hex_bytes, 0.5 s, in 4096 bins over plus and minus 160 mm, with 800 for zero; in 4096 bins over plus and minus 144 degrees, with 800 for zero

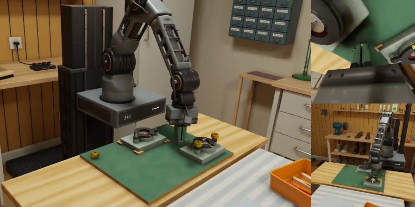R 109 441 943, 0 100 0, -97 0 -25, 3. Base. Camera 482, 2 33 94, 100 -6 0

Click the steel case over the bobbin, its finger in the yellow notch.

7CA95960F7FF7FF8C3FFF800800800
